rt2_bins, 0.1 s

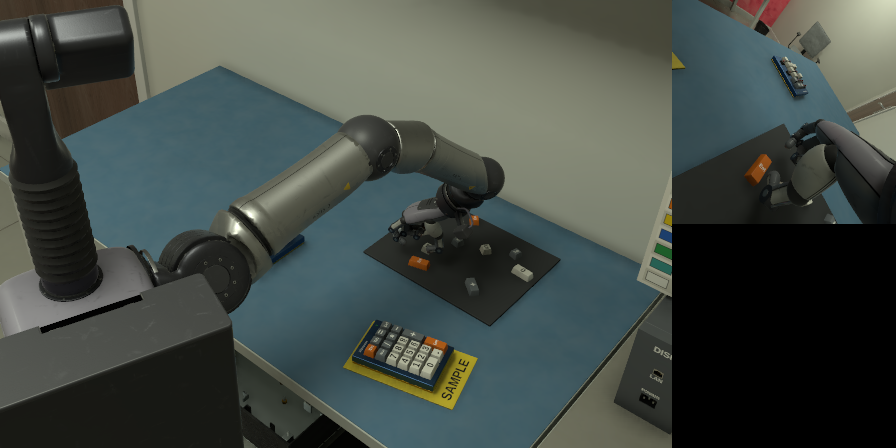R 232 -603 836, 0 1 -100, 79 61 1, 23, tips 14 15 90, 13 64 91, 5 36 62, -8 34 55. Base. Camera -682 65 1787, 68 -38 -62, -48 -88 1

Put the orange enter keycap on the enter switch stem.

0 128 128 127 128 128 127 183 128 128 128 128 128 128 128 128 128 128 128 128 128 128 128
